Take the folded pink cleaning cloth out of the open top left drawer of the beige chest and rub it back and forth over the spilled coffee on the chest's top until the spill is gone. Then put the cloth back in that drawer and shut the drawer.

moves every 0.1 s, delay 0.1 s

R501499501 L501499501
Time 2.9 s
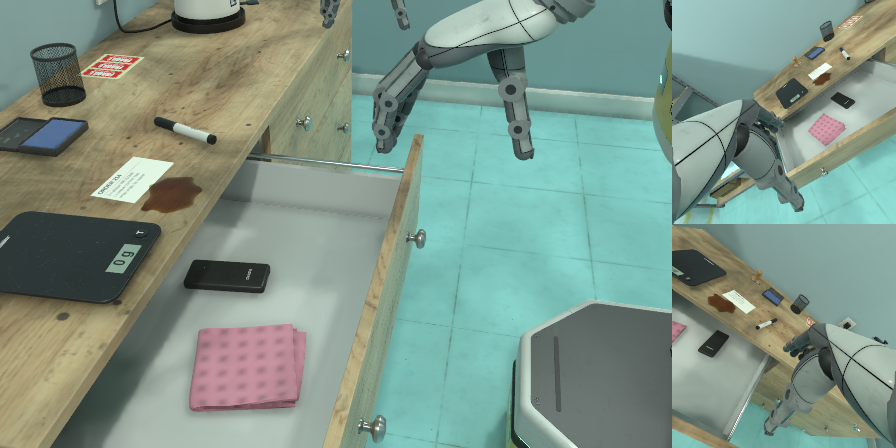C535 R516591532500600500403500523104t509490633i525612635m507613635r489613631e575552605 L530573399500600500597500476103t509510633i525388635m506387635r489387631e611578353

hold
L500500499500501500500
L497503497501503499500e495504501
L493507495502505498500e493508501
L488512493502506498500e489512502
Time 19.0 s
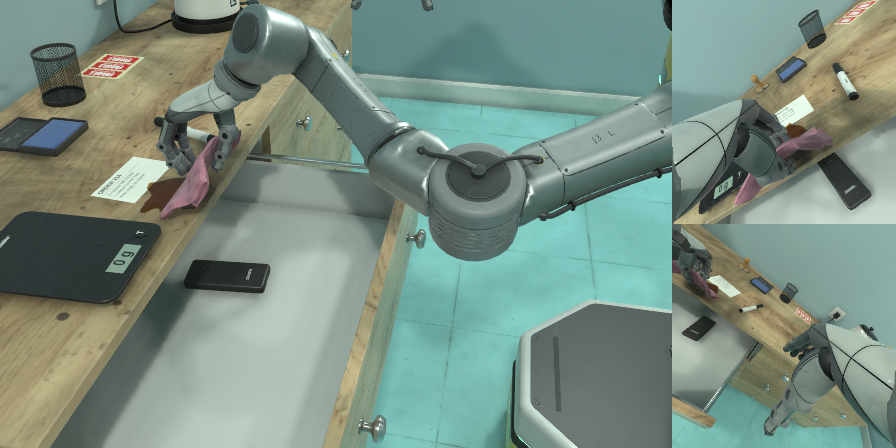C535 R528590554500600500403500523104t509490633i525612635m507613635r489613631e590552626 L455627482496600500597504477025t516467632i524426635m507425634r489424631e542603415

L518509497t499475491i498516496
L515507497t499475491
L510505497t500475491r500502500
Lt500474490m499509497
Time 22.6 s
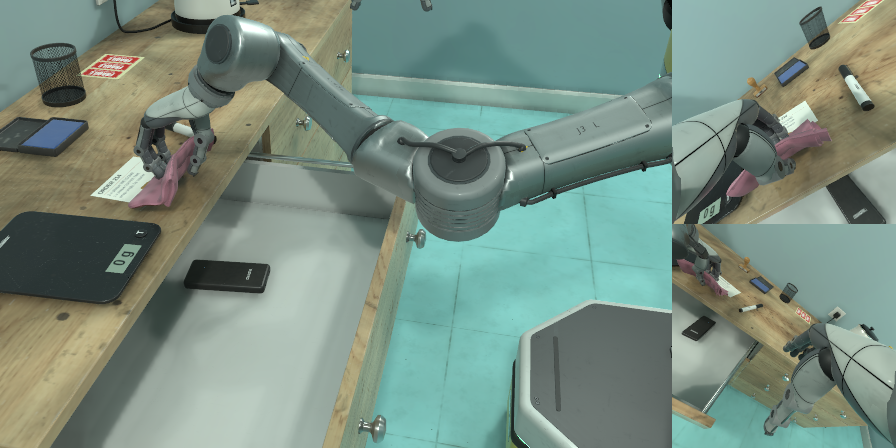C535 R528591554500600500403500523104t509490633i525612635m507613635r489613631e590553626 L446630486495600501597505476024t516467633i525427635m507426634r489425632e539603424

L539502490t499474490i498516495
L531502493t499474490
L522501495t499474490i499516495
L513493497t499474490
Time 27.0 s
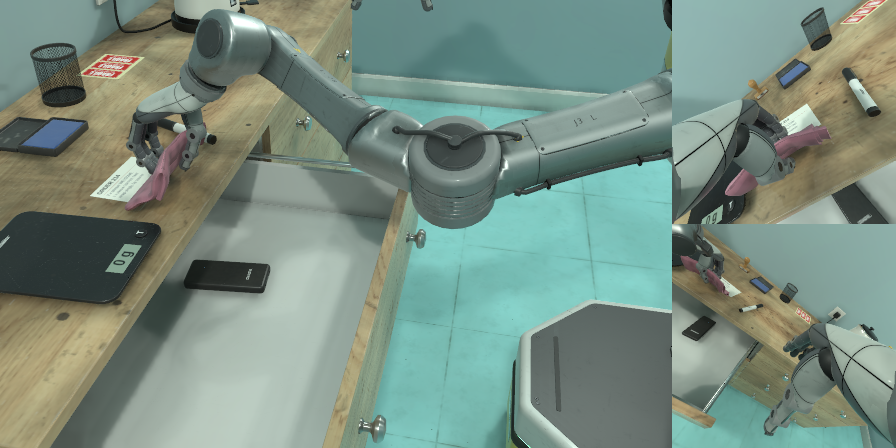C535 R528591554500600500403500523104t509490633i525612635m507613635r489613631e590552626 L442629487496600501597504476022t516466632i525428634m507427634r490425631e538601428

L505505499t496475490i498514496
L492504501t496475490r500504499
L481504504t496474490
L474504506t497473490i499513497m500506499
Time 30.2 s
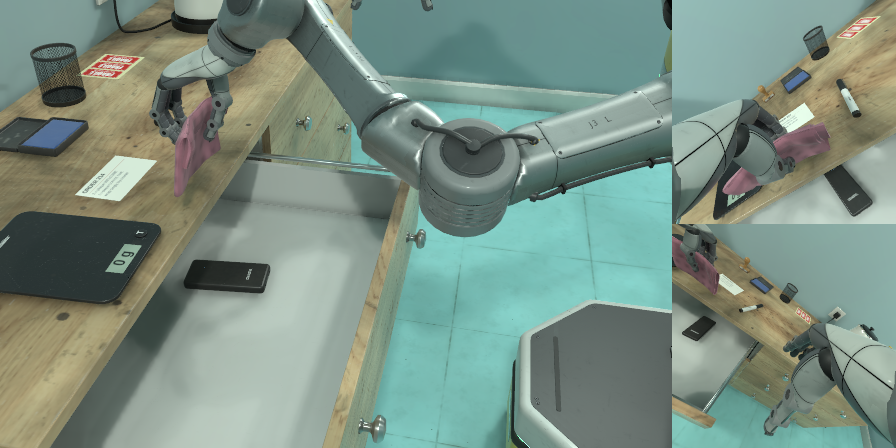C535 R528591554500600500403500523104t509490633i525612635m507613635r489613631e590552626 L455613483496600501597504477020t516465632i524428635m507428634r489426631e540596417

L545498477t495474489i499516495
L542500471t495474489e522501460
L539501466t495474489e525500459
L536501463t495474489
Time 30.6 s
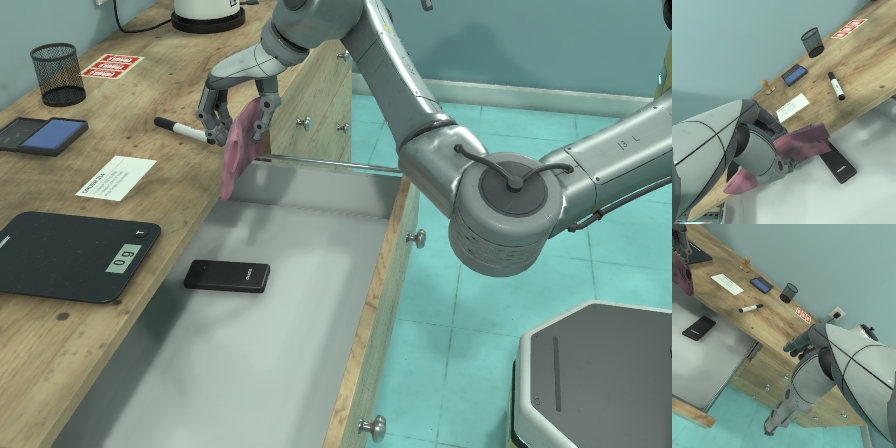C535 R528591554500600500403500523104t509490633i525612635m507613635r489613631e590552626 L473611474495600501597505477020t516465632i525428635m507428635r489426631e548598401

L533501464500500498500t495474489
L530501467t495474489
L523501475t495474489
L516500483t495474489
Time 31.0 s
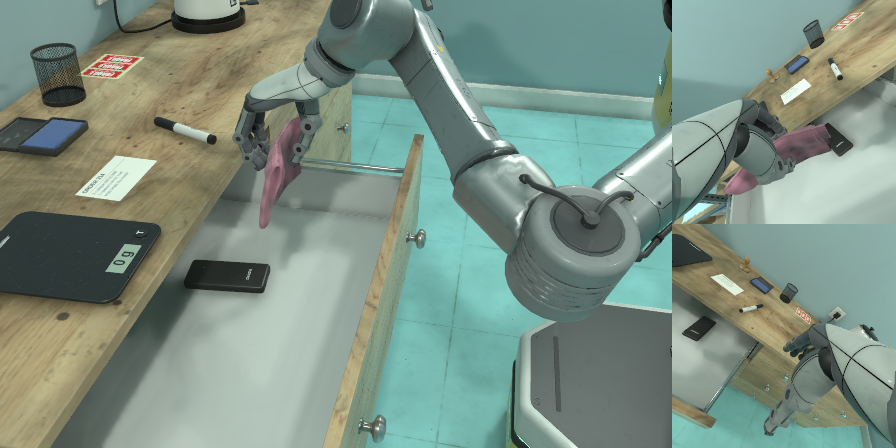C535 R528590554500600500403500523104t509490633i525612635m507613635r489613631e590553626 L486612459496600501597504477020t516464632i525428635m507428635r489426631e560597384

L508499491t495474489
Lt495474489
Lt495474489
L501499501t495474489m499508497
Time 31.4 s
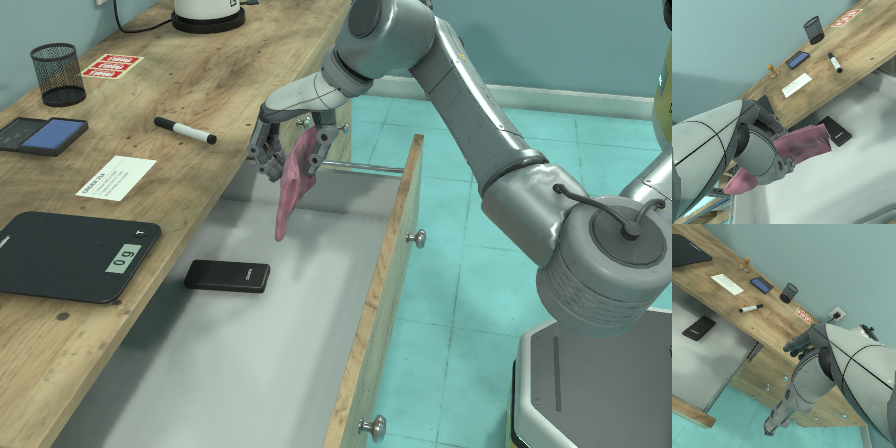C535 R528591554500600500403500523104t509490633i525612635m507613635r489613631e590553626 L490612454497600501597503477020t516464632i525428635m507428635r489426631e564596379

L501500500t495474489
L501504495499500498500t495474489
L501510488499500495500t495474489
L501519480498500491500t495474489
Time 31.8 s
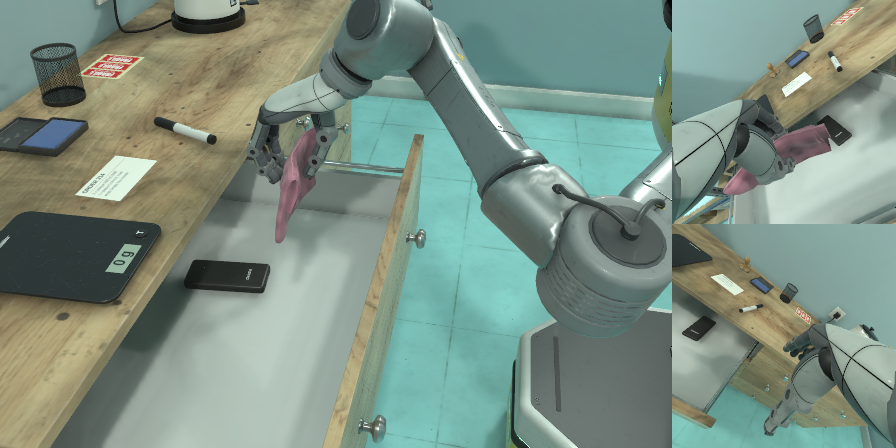C535 R528591554500600500403500523104t509490633i525612635m507613635r489613631e590553626 L490613453498600500597502477020t516464632i525428635m507428635r489426631e564596379

L500527474497500488500t495474489
L499534472497500486500t494474489
L500540474497500485500t494474489
L501544479497500490500t494474489
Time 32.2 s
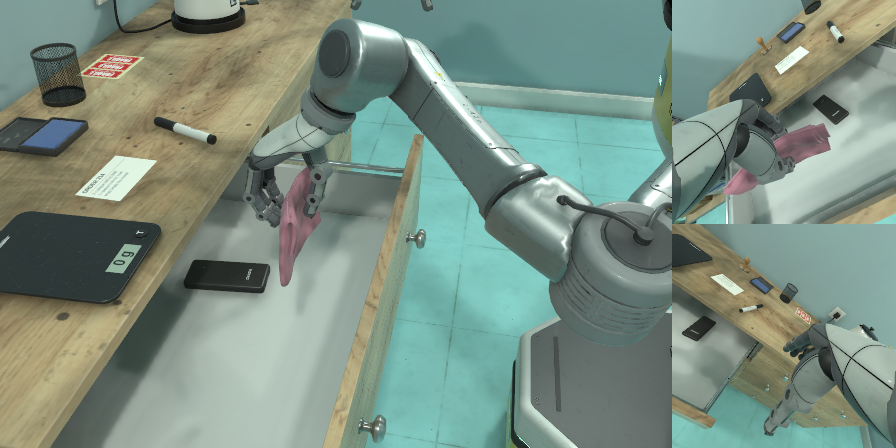C535 R528591554500600500403500523104t509490633i525612635m507613635r489613631e590553626 L490625443515599497596485477020t516464632i525428635m507428635r489426631e567597377

L501546484t494474489
L502547490499500500500t494474489
L502548495t494474489
L501549499t494474489
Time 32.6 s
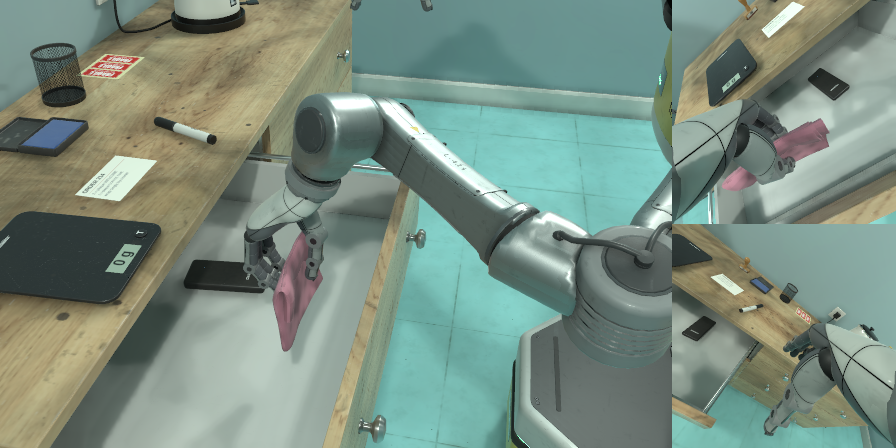C535 R528591554500600500403500523104t509490633i525612635m507613635r489613631e590553626 L490644435524597494594475477020t516464632i525428635m507428635r489426631e570604376

L501548500t494474489
L499542502t494474489
L496535502t494474489
L492528503t494474489r501502500
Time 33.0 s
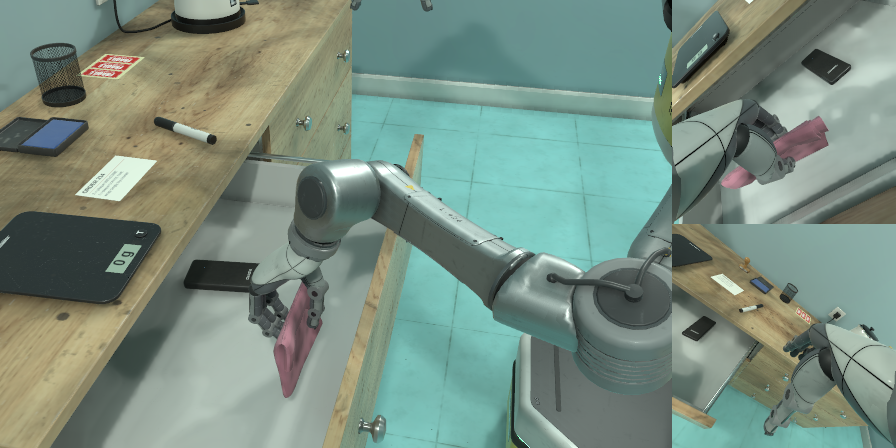C535 R528591554500600500403500523104t509490633i525612635m507613635r489613631e590553626 L490665435524597494594475477020t516464632i525428635m507428635r489426631e572614377

L488522504t494474489
L485516504t494474489
L485514504t493475490r500503500
L487516504t493476490
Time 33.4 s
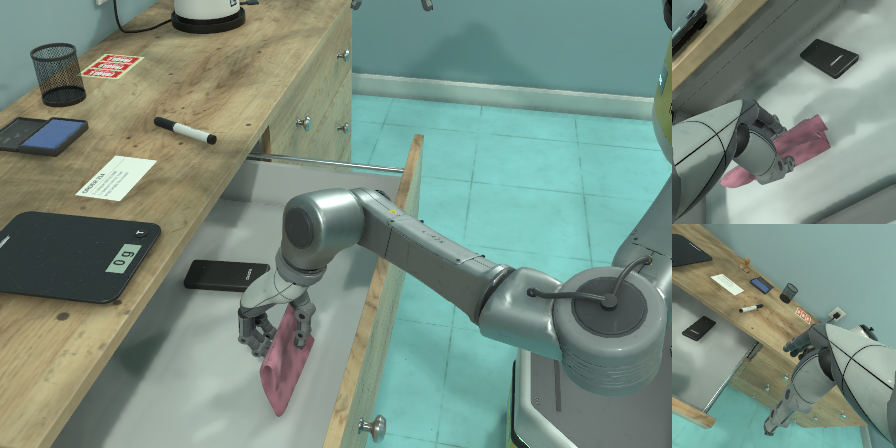C535 R528590554500600500403500523104t509490633i525612635m507613635r489613631e590553626 L484674436523597494594476477018t517463632i525429635m507428634r490426631e570619382

L489513504t493477490
L493504503t493476490i498516495m500509497r499504499
Lt493474490m500509497
Lt493474490
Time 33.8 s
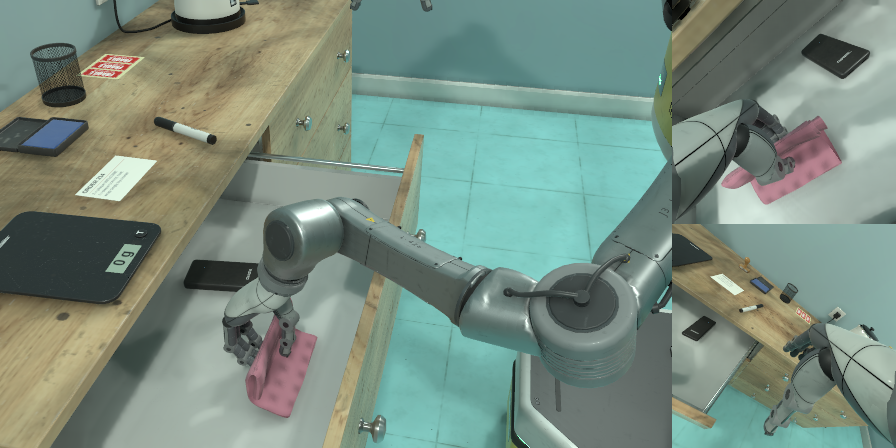C535 R528591554500600500403500523104t509490633i525612635m507613635r489613631e590553626 L479679437524597494594475477020t516465632i525428635m507428635r490426632e566622387

Lt493474489m500508497r500503499
L501500500501500502500t497480493i499512497m500506498
L503501500502500507500t498493498i500504499m500502499r500501500
L506502499503500512500t500501500i500500499m499500500r500499500
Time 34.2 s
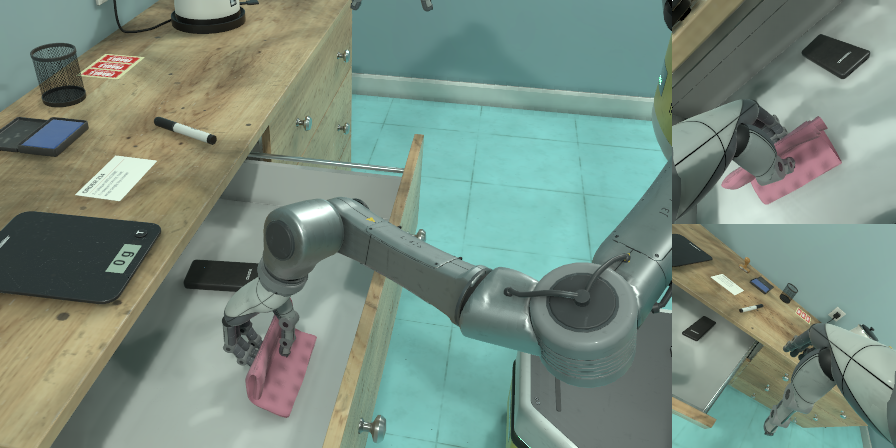C535 R528591554500600500403500523104t509490633i525612635m507613635r489613631e590553626 L479679437523597494594476477020t516465632i524429635m507428635r490427632e567622387

L508504499502500510500i500500499m500500499e518507488
L508507498501500505500i500501500m500500499
L507509499501500502500t500499500i500501500m500501500r500500499
L507508499t500501500i499500500m500499500r500498500
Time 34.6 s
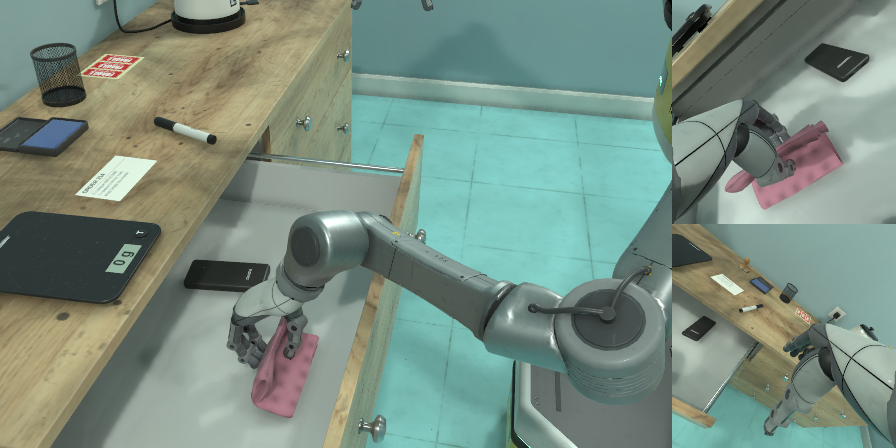C535 R528590554500600500403500523104t509490633i525612635m507613635r489613631e590553626 L480680437512599497596488476027t516468632i525425635m507424635r490424632e572624383

L508508499500500501500t499508501i499496500m500496500r500495499
L509509499t497516501i500493499m500492499r499493499
L508506499t496522502i500489499m500489499r499491499
L508504499t495527501i500487499m500487499r499489500
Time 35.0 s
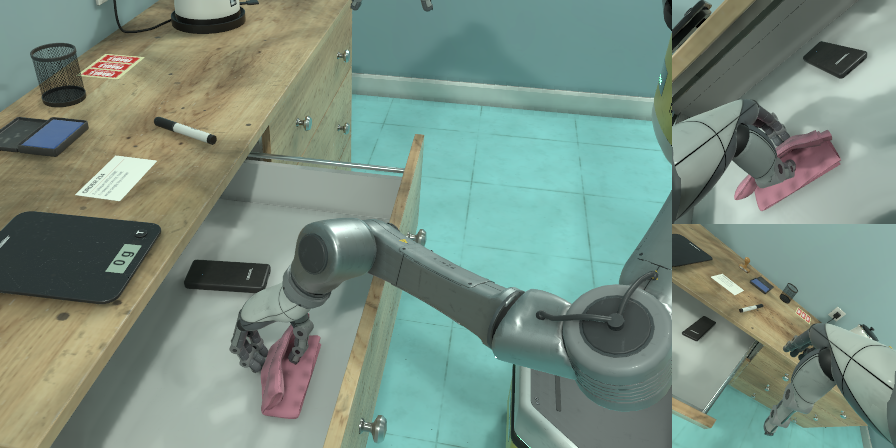C535 R528591554500600500403500523104t509490633i525612635m507613635r489613631e590553626 L482681437510599497597489476036t515470632i524418636m507418635r489418631e574625381

L507504498t495529500i500489500m500490500r500490500
L506503498500500501500t497522499i501491501m500492501r500491500
L505498499t499506500i501492501m500492501r500491500
L504497500t500501501i500491500m500490500r500490500
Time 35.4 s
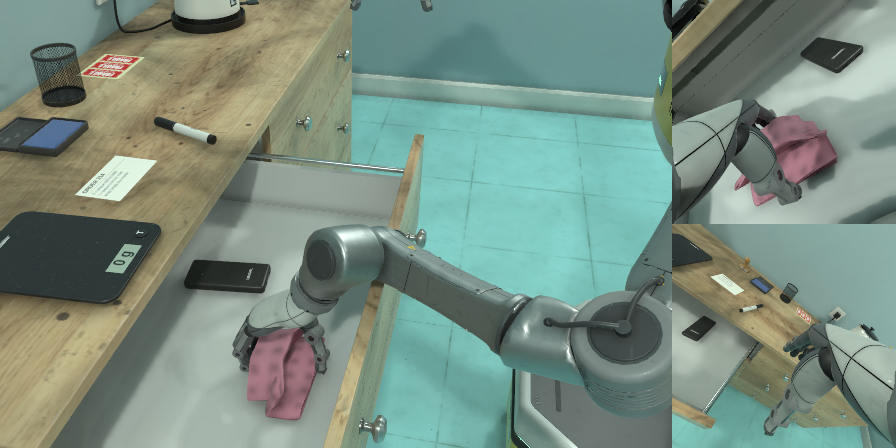C535 R528591554500600500403500523104t509490633i525612635m507613635r489613631e590553626 L484683436510599497597489476083t510503633i525403635m507404635r489405631e577626380

L499493501t500501501i500491500m500490500r500490500
L493486503t499505500m500489499r500489500
L486476504t499506500i500497500m500493500
L483467504i500497500r500495500
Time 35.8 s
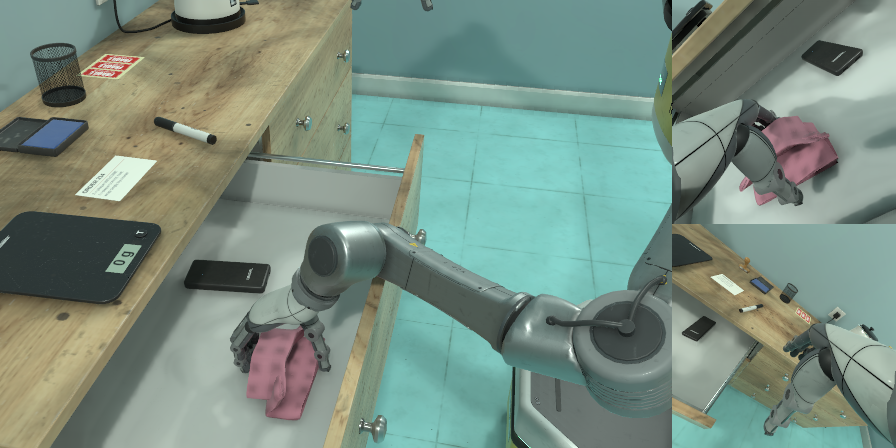C535 R528590554500600500403500523104t509490633i525612635m507613635r489613631e590553626 L484681436510599497597490476098t509506633i525391636m507391635r489392631e576625380

L486458504i500497499
L491452503
L499449501
L504447499
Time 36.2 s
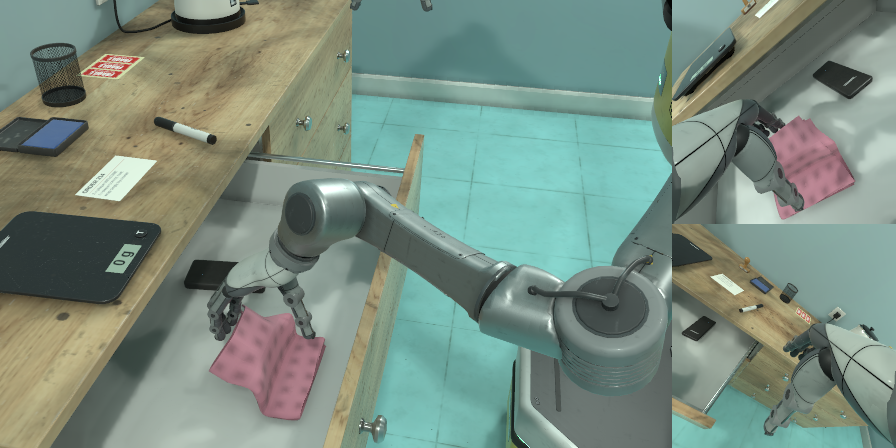C535 R528591554500600500403500523104t509490633i525612635m507613635r489613631e590553626 L478665438510599497597490476103t509510633i525391636m507387635r488387631e570617381

L507447499
L508448499e495471494
L508450499
L507454499
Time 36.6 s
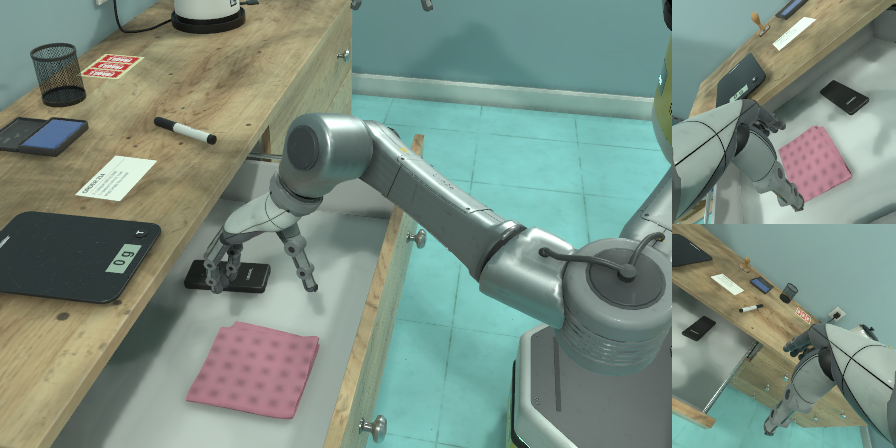C535 R528591554500600500403500523104t509490633i525612635m507613635r489613631e590553626 L480643437509600497597490476103t509510633i525392636m507387635r488387631e568606378

L505464500
L504476500
L502487500
hold
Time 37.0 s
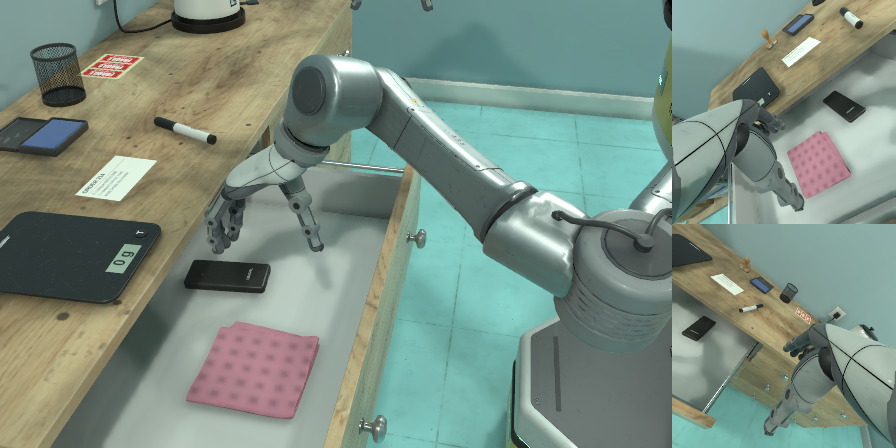C535 R528591554500600500403500523104t509490633i525612635m507613635r489613631e590553626 L482628437510600497597490476103t509510633i525392636m507387635r488387631e567598377

hold
hold
hold
hold
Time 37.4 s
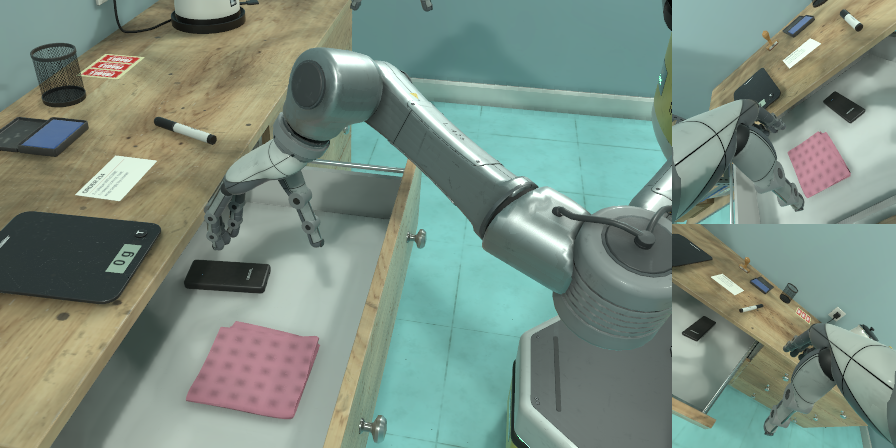C535 R528591554500600500403500523104t509490633i525612635m507613635r489613631e590553626 L482627437510599497597490476103t509510633i525392636m507387635r488387631e567598377

hold
hold
L509499497501500502500
L519501491501500505500
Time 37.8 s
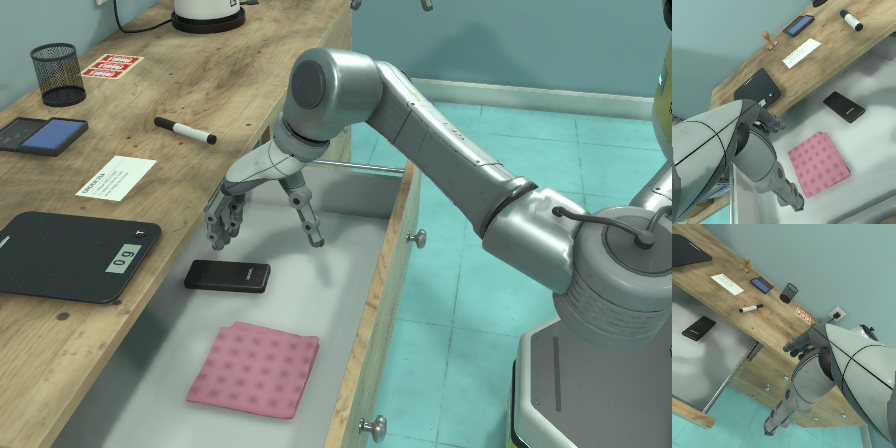C535 R528591554500600500403500523104t509490633i525612635m507613635r489613631e590553626 L482627437510599497597490476103t509510633i525392636m507387635r488387631e567598377

L533503484502500507500
L543504479502500509500
L545504478502500509500
L542504480502500508500e556472472
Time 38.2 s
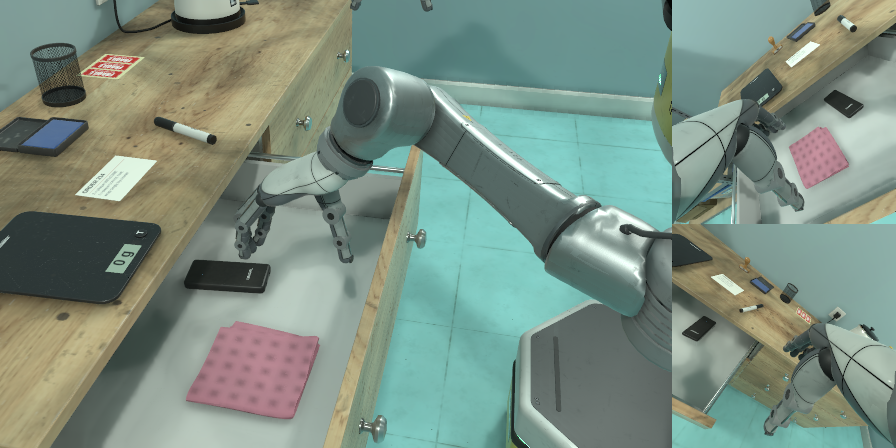C535 R528591554500600500403500523104t509490633i525612635m507613635r489613631e590553626 L493628430500600500597500476103t509510633i525392636m507387635r489387631e583595365

L539504482502500507500e551471478
L537504485502500507500e548496484
L537505485502500506500e547529489
L539505481502500507500e554542492
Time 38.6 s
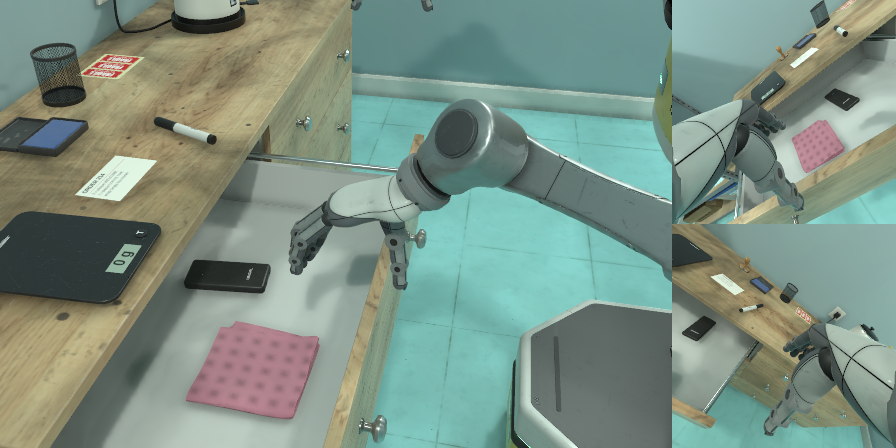C535 R528591554500600500403500523104t509490633i525612635m507613635r489613631e590553626 L509630423487599503596513476103t509510633i525392636m507387635r489387631e606587354

L545505477502500509500e567539495
L549510475502500510500e576538501
L548518476502499510500e580535508
L539529480501499508500e568522511
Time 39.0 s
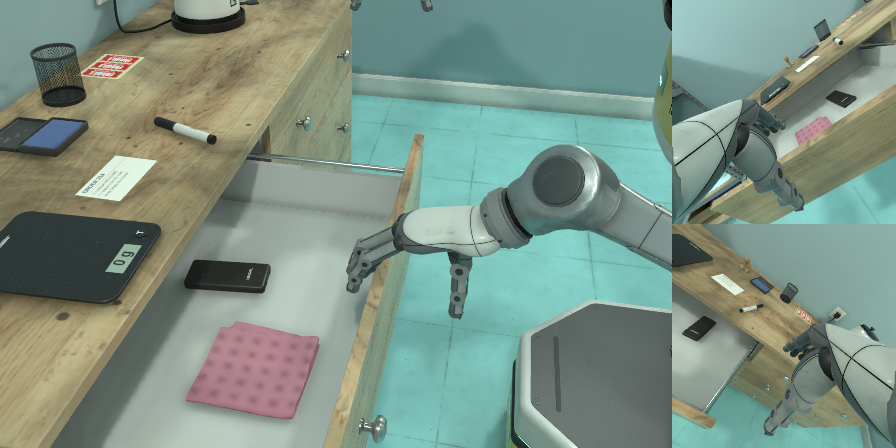C535 R528591554500600500403500523104t509490633i525612635m507613635r489613631e590553626 L526633413474596507593527477103t509510633i525392636m507387635r489387631e634604352

L523543488e541524513
L509552495500500501500e519531514
L501554500
L497548501
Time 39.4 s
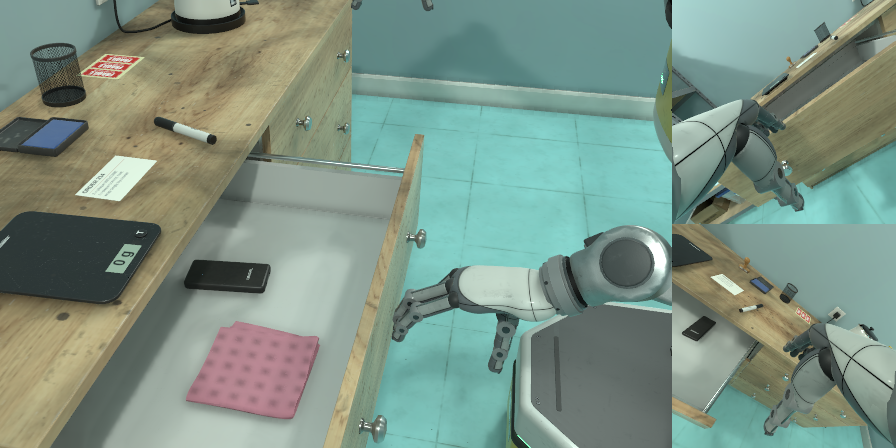C535 R528591554500600500403500523104t509490633i525612635m507613635r489613631e590553626 L536649408467594508591534478103t509510633i525392636m507387635r489387631e654616357

L491535503
L485520504
L480508506
L476501506
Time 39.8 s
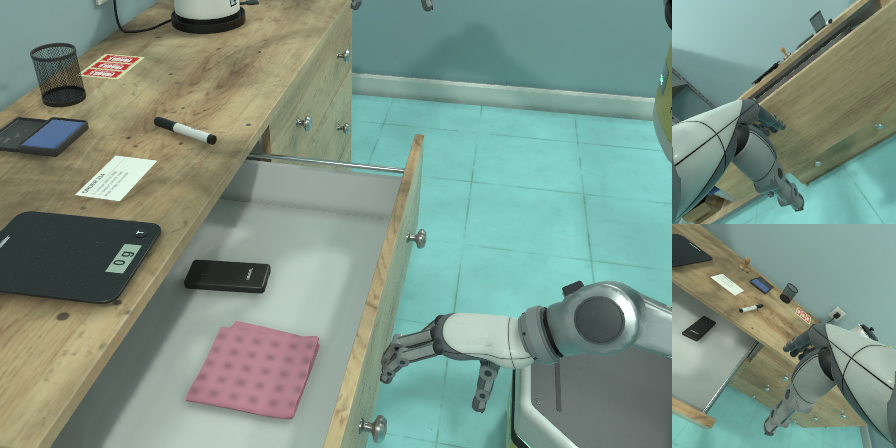C535 R528590554500600500403500523104t509490633i525612635m507613635r489613631e590553626 L532665408467594508591534478103t509510633i525392636m507387635r489387631e652628362

L471498507
L463500508m499493499
L455500510m499492498
L451499511m499491498
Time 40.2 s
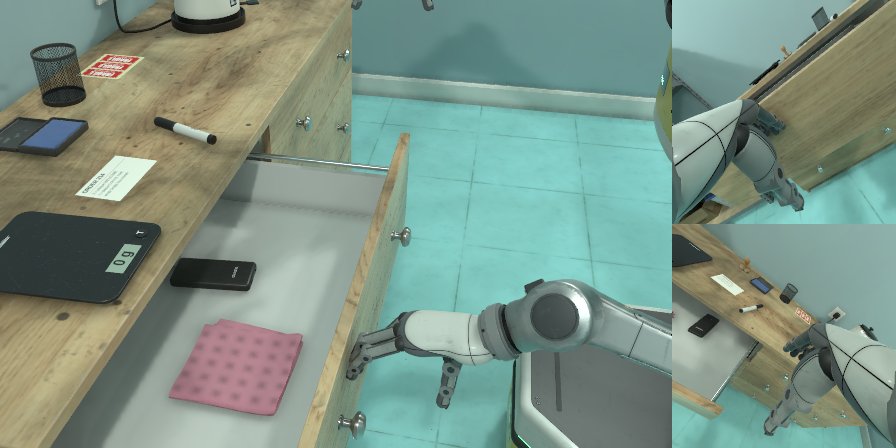C535 R528590554500600500403500523104t509490633i525612635m507613635r489613631e590553626 L520666411466594508591535478101t509510633i525392636m507393636r489387632e639633363

L450498511m499491498
L451498511m499491499
L451497511m499492499
L451497512m499492499
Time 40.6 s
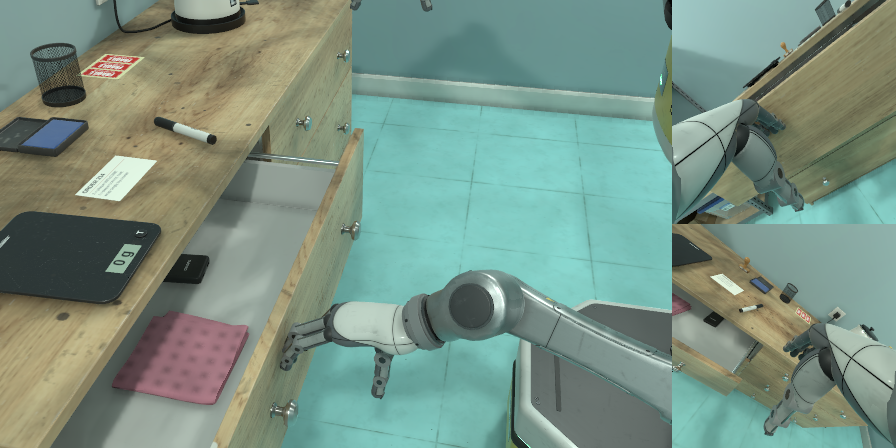C535 R528591554500600500403500523104t509490633i525612635m507613635r489613631e590553626 L499666416467594508591534477103t509510633i525392636m507389636r489387631e617636367

L451497512m499492498
L452497511
L454497511
L458497510
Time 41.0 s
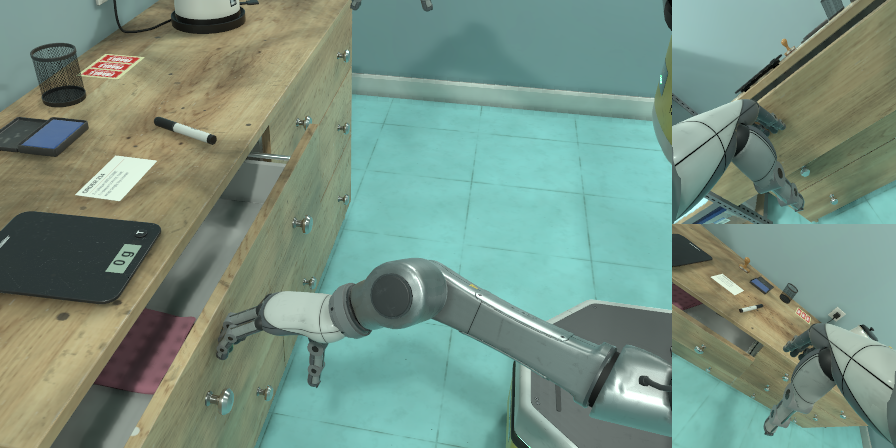C535 R528591554500600500403500523104t509490633i525612635m507613635r489613631e590553626 L479666422468594508592533478103t509510633i525392636m506388636r489387631e598637374

L467498508
L475498506
L480498506
L481498505m500497499
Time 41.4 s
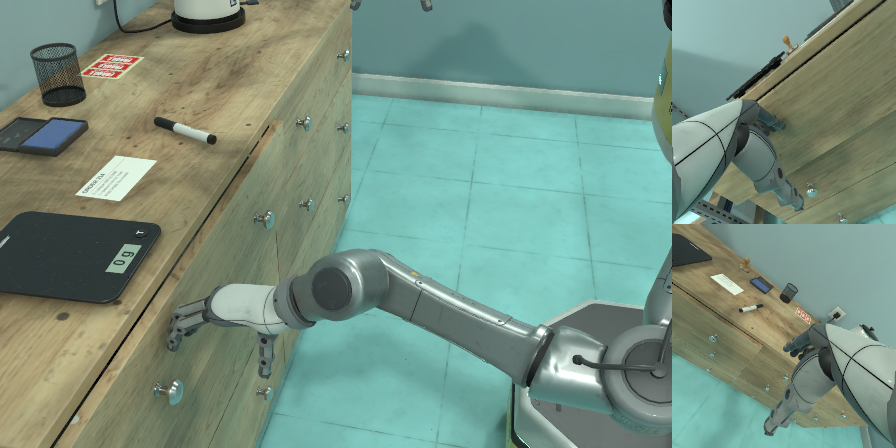C535 R528591554500600500403500523104t509490633i525612635m507613635r489613631e590553626 L463666425467594508592534478103t509510633i525392636m506384635r489387631e584637382

L482498505m501497499
L486498504m501498500
L494500502m501500500
hold
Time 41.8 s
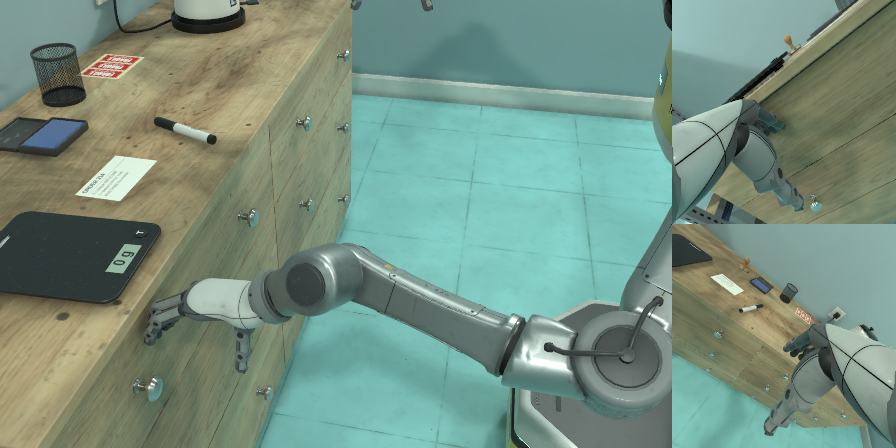C535 R528590554500600500403500523104t509490633i525612635m507613635r489613631e590553626 L456665427466594508591535478103t509510633i525392636m506390636r489387631e579636386

Lm500493499
R500500501 Lm500492499
L501502501m500490499
L508502500m500489498
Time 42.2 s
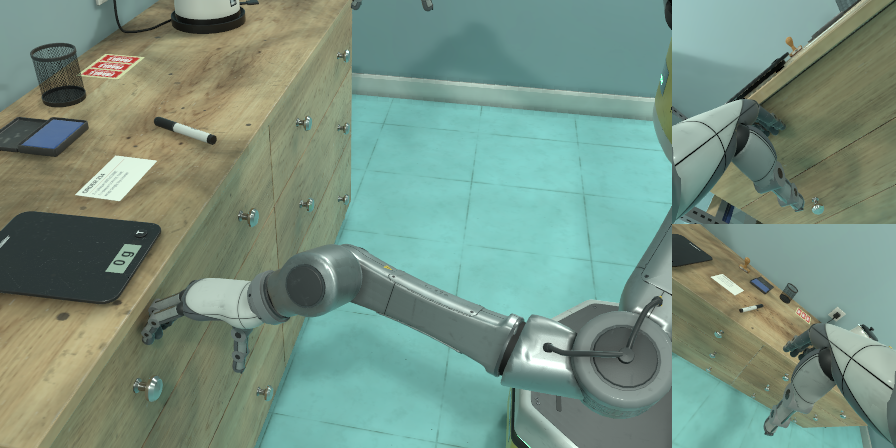C535 R528590554500600500403500523104t509490633i525612635m507613635r489613631e590553626 L456665427465593508591536478101t509510633i525392636m506393636r488388632e578637387

L517500497m500489498
L529496495
L537490492m500502500
L539485492m500505501
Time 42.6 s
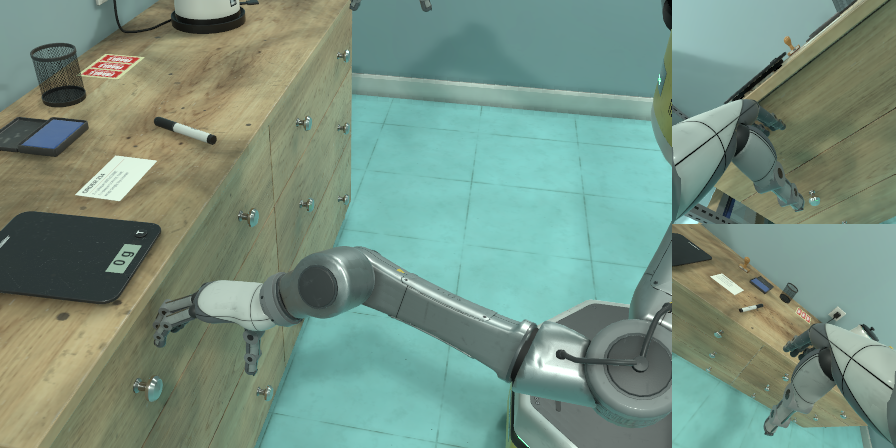C535 R527591554500600500403500523104t509490633i525612635m507613635r489613631e590553626 L462665426466594508591535478103t509510633i525392636m506381634r488387631e583637383

R501499501 L534483493m500505501
L525486495m500503501
L515490498
R501500501 L507494499
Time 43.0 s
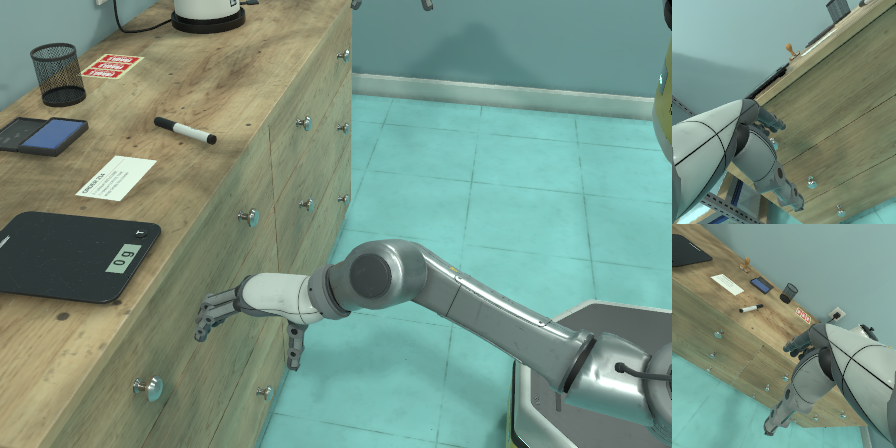C535 R528590554500600500403500523104t509490633i525612635m507613635r489613631e590553626 L475659422466594508591535478103t509510633i525392636m506386635r488387631e594635375

hold
hold
hold
hold
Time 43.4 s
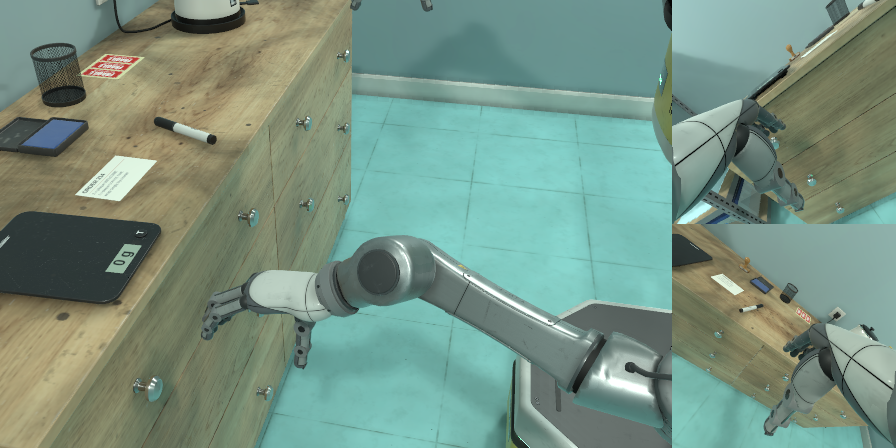C535 R528591554500600500403500523104t509490633i525612635m507613635r489613631e590553626 L477658422467594508591534478103t509510633i525392636m506387636r488387631e595634373

hold
hold
hold
hold
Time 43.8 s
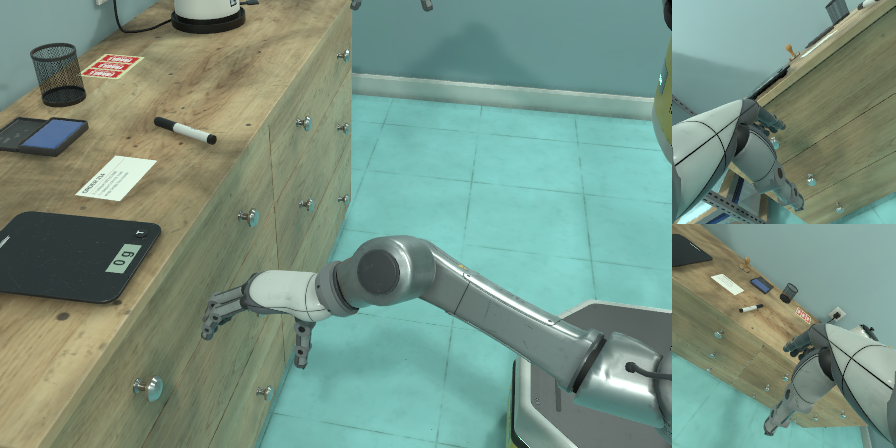C535 R528591554500600500403500523104t509490633i525612635m507613635r489613631e590553626 L477658422467594508591534478103t509510633i525392636m506387636r488387631e595634373

hold
hold
hold
hold
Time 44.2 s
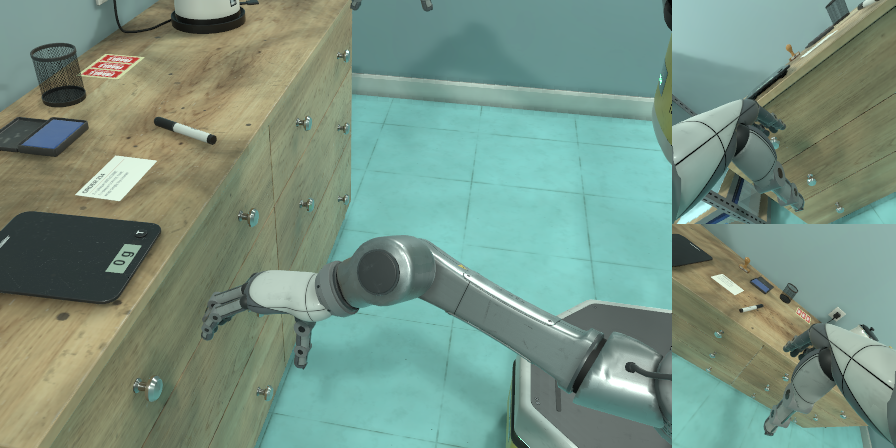C535 R528591554500600500403500523104t509490633i525612635m507613635r489613631e590553626 L477658422467594508591534478103t509510633i525392636m506387636r488387631e595634373

hold
hold
hold
hold
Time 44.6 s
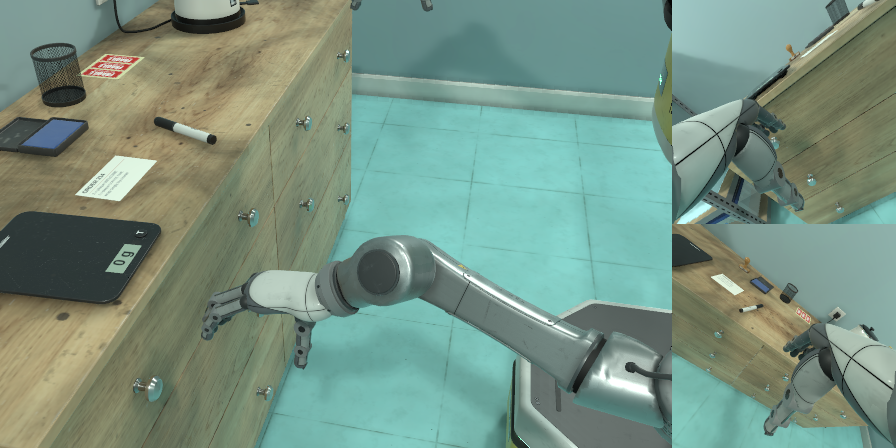C535 R528591554500600500403500523104t509490633i525612635m507613635r489613631e590553626 L477658422467594508591534478103t509510633i525392636m506387636r488387631e595634373

done
